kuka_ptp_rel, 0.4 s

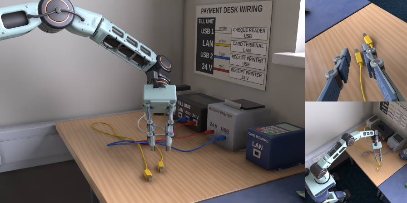R joints -10 71 -11 53 143 -88 -51, 594 -151 65, -34 -75 -57, -92 40 1, 27. Torso joints 329. Camera 245 -866 372, 40 88 -24, 91 -42 0

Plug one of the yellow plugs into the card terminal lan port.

PTP_REL {A1 -1.18, A2 -1.08, A3 0.19, A4 7.59, A5 -3.10, A6 7.77, A7 1.84}
